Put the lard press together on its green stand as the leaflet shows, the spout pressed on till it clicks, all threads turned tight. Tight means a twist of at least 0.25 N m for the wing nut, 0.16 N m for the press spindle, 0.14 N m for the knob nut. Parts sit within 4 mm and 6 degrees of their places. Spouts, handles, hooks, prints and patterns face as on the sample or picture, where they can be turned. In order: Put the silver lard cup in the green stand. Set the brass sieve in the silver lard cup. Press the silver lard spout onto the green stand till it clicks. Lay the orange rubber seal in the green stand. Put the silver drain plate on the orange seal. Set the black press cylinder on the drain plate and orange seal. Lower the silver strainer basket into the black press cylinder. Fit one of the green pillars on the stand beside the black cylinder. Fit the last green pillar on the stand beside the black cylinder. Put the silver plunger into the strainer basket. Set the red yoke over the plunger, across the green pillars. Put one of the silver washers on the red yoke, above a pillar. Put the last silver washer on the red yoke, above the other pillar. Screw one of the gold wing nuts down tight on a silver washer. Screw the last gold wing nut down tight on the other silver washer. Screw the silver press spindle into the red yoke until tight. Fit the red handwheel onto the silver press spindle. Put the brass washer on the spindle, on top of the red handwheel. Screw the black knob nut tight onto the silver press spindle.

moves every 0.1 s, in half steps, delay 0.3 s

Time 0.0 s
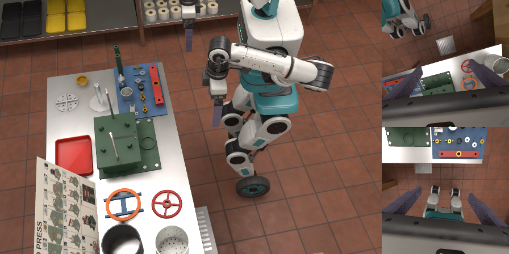C554 R501759545500600500494500600128e519706617 L523753451500600500506500400128e595704445

hold
R500494500 L500494500
R500480500e500482500 L500480500e500482500
R500464500e500464500 L500464500e500464500
R500458500e500456500 L500458500e500456500
R500464500e498460501 L500464500e502460499
R500478500e498472501 L500476500e501474497
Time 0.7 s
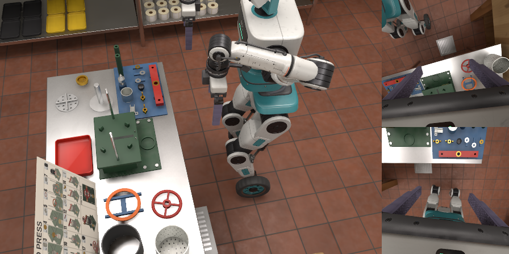C554 R501756545500600500494500600128e520705616 L523750451500600500506500400128e595703445

L500492500e501492497
R500500500
hold
hold
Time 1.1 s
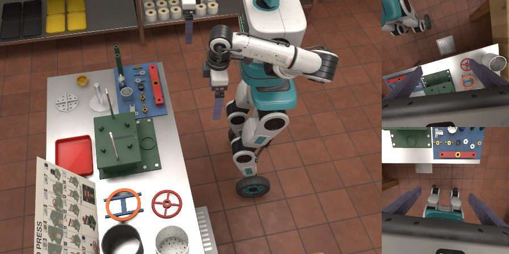C554 R501750545500600500494500600128e519696617 L523743451500600500506500400128e595695445

hold
B500500501
B500500506
B500500514
B500500523
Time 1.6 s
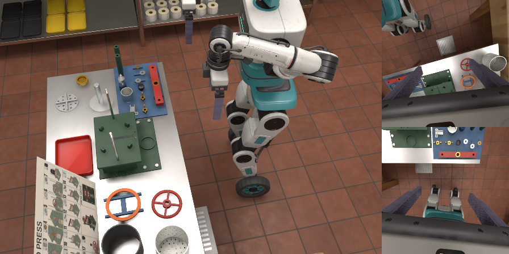C554 R501750545500600500494500600128e519696617 L523743451500600500506500400128e596695445

L502500499 B500500531
L502500499 B500500538
B501500545
L502500499 B501500551
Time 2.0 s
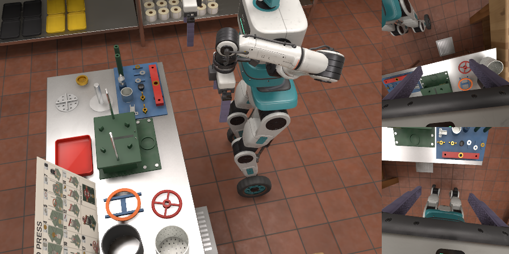C554 R502750539500600500488500599128e516696612 L530743447500600500512500401128e603695445

R501500497 B500500557
B500500563
L502500499 B500500568
B501500572
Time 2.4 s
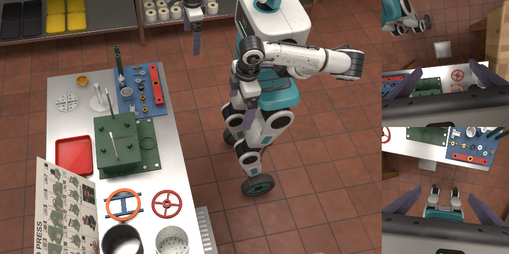C554 R506750525500600500473500596128e509696599 L548743438500600500527500404128e621695448

B501500575
B500500578
B500500581
B501500582
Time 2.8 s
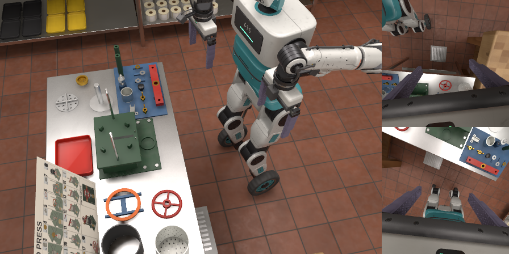C554 R516750507500600500452500588128e502696580 L576743431500600500548500412128e644695457

B501500582
L500500500 B500500582
B500500581
B501500579
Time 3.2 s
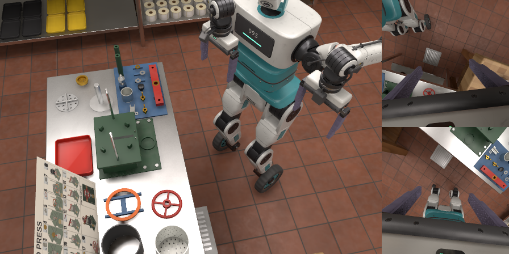C554 R531750490500600500432500573128e500696557 L608743431500600500568500427128e668695472

B501500576
B500500573
B500500569
B500500564
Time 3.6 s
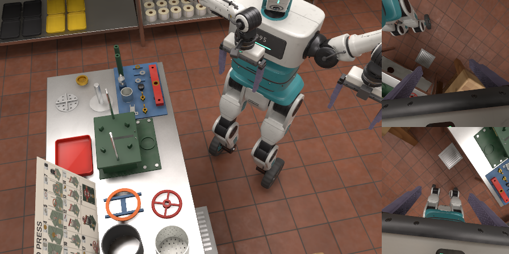C554 R550750477500600500416500555128e503696534 L639743439500600500584500445128e687695493

B501500559
L497500499 B501500553
B500500546
B500500539
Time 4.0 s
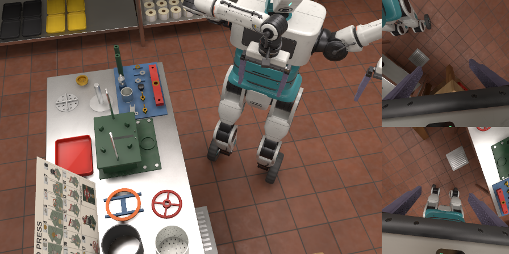C554 R567750470500600500407500537128e510696517 L662743450500600500593500463128e698695513

B500500532
R497500499 B500500525
L499500498 B500500517
L497500499 B500500509
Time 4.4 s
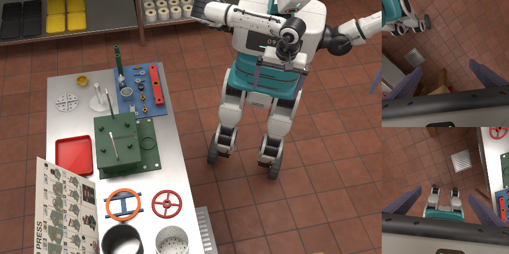C554 R579750468500600500403500525128e516696507 L675743460500600500597500475128e703695527

R498500501 B503500500
B510500488
B521500476
L498500495 B532499465
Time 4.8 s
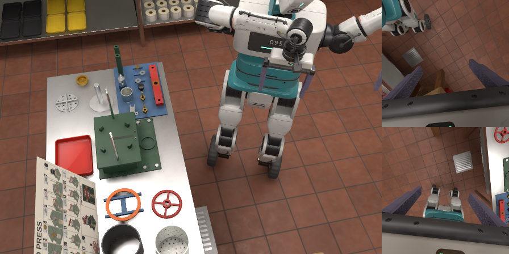C554 R581750467500600500403500522128e517696505 L678743462500600500597500478128e704695530

L497500493 B542498454
R497502497 B551498445
L497500497 B557497437
B562496432
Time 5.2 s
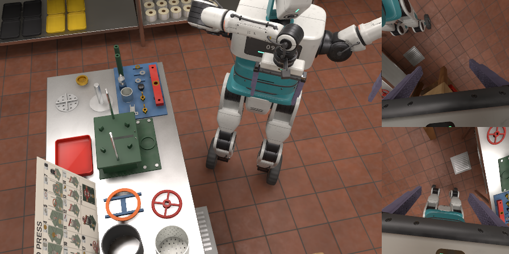C554 R568750456500600500405500532128e509696500 L664743441500600500595500468128e697695506

R497500499 B564496429
B565496427
L498500501 B565495428
B563495431
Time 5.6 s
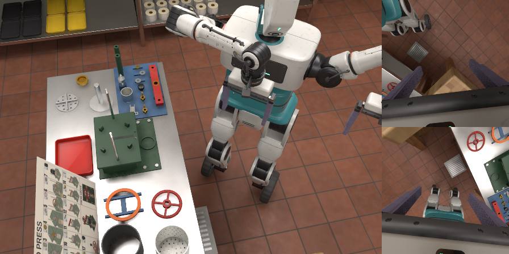C554 R539750438500600500414500551128e490696493 L630743404500600500586500449128e675695460

B558496436
B551497442
B543498451
B534499462
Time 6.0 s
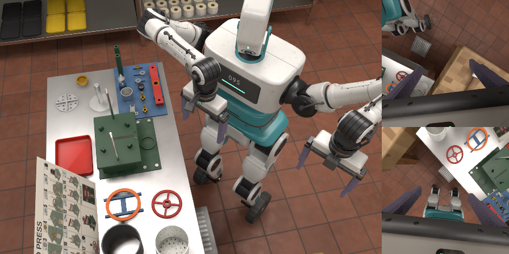C554 R505750425500600500426500568128e469696490 L586743373500600500574500432128e643694419

L503498503 B524500474
L505498502 B513500485
R505498502 L508500503
R505498502
